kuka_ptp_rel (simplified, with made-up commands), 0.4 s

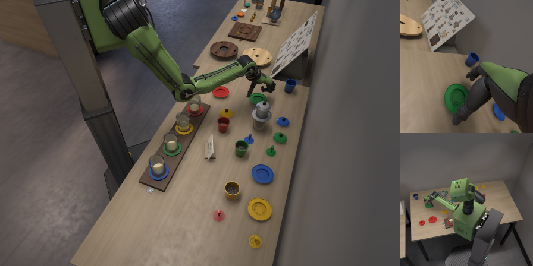R joints 21 3 80 -63 5, 612 -185 53, 2 0 -100, 100 -8 2, 96, tips 15 -11 123, 24 104 125, 6 105 126, -10 40 66. Torso joints 785. Base. Camera -38 -939 900, 26 58 -77, 91 -41 0

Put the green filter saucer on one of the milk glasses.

PTP_REL {A1 -0.17, A2 -0.10, A3 -1.38, A4 1.73, A5 -0.12}
